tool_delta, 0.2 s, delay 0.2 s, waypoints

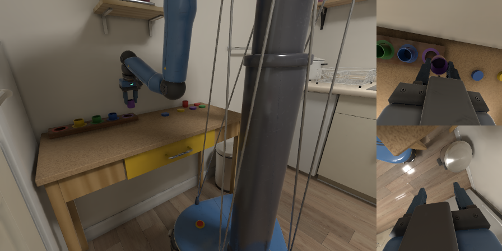R 405 258 1105, -3 99 9, -30 -10 95, 70. L -319 211 947, -17 95 24, 82 0 58, 41. Base. Camera 1078, -1 36 93, 100 2 0

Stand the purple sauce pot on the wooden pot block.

R499500501499500500500 L490474531500499500498 B500500500
